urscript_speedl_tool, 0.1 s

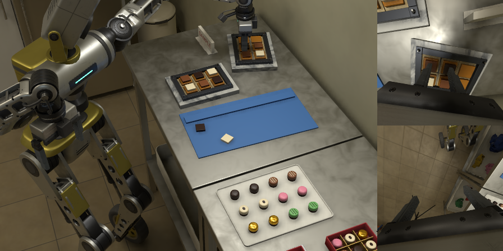R -360 1014 989, 0 100 0, 59 0 81, 110. L 154 1261 1758, 0 100 0, 1 0 100, 39. Base. Camera 1329, -3 69 72, 100 4 0

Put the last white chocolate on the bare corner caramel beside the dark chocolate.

speedl(in_tool([0.000, 0.000, 0.000, 0.00, 0.00, 0.00]), a=5) # right
rq_move(0) # right
speedl(in_tool([0.034, -0.242, 0.007, -0.01, 0.00, 0.44]), a=5) # left
rq_move(164) # left
set_base([0.000, 0.000, 0.00])
